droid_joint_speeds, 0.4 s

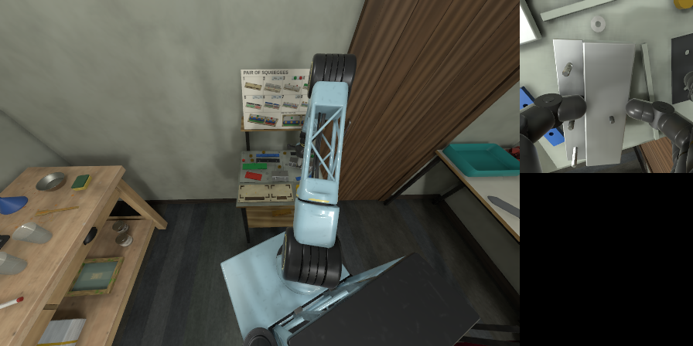R joints 35 50 -4 102 10 21 -3, 620 -422 60, 11 -7 -99, 73 -67 13, 41, tips 0 -33 159, 30 96 176, 0 31 161, -30 96 176. Torso joints 610. Camera 9 170 935, 57 -27 -78, -43 -90 0

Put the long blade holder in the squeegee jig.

[-0.33, -0.21, 0.02, 0.48, -0.01, -0.28, 0.09, 0.83, 0.000, 0.000, 0.000, 0.000, 0.000, 0.000, 0.000, 0.000, 0.000, 0.000, 0.000, 0.000, 0.000]
